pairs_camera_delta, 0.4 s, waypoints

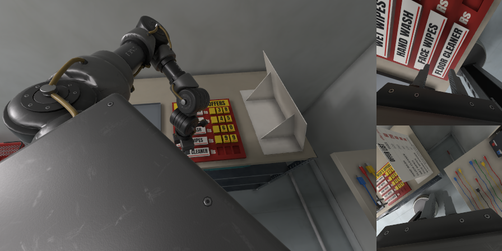R 596 5 292, 3 26 96, 96 27 -10, 20. L -13 94 706, 0 53 85, 26 82 -51, 47. Base. Head 44 58. Camera 720, 0 -53 -85

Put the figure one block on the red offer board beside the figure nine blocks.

R: position x=-1 y=-1 z=+0 rotation rx=+0.0 ry=+0.1 rz=+0.0 | L: position x=-154 y=-16 z=+7 rotation rx=-0.1 ry=-13.6 rz=-21.9 | base forward=+0 left=+0 turn_left=+0.0 | head pan=-0.1 tilt=+0.0
